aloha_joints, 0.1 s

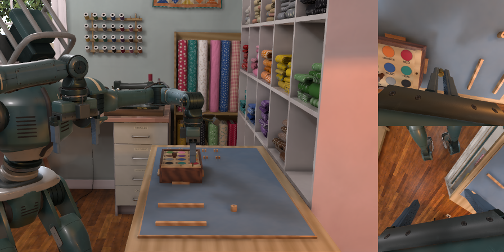R joints 114 24 -85 108 -65 96 -93, 350 -39 267, 0 0 -100, 0 100 0, 110. L joints 88 86 -84 112 -89 93 66, 372 425 127, 1 0 -100, 65 -76 0, 13. Torso joints 321. Base. Camera 1271 -649 560, -63 74 -22, 76 65 1
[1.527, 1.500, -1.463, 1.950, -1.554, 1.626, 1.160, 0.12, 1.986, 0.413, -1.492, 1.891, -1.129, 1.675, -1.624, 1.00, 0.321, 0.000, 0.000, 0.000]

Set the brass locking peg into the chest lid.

[1.508, 1.661, -1.451, 2.072, -1.542, 1.613, 1.139, 0.00, 1.986, 0.413, -1.492, 1.891, -1.130, 1.675, -1.624, 1.00, 0.321, 0.000, 0.000, 0.000]
